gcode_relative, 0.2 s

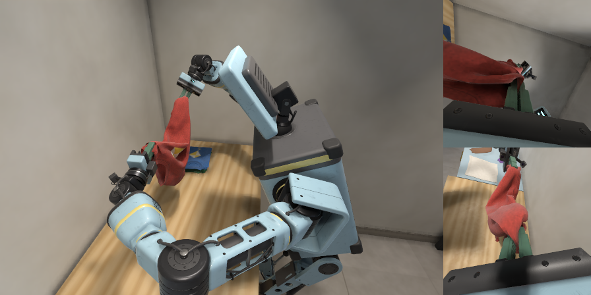R 502 -196 1275, 32 65 -69, 87 8 49, 8. L 535 65 1221, 2 -98 22, -1 22 98, 3. Base. Camera 201 704 1650, 12 -84 -54, -99 -14 1

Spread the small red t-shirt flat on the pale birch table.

T1 G91 G1 X-1.9 Y-6.7 Z-23.3 A0.8 B0.9 C0.3 S6.0
T2 G91 G1 X1.6 Y-1.5 Z9.2 A6.4 B0.5 C0.0 S0.0
